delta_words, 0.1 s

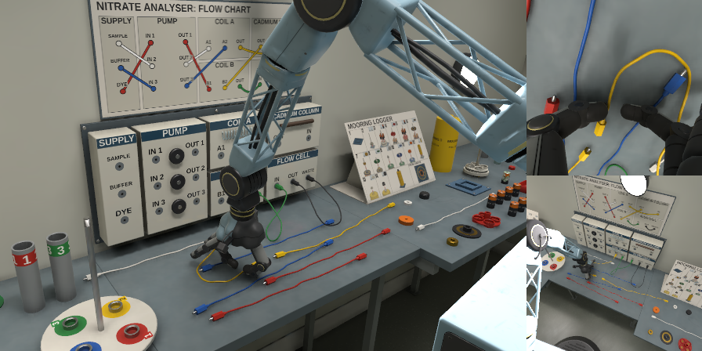R -38 641 958, -2 99 16, -87 -10 49, 16, tips 0 -21 158, 30 125 157, 0 19 160, -30 124 157. Base. Camera 652, 1 37 93, 100 -3 0

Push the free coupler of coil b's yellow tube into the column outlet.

R left 1 up 5 cw 1 tipright 2 close 1t500500500i500500500m500500500r500500500
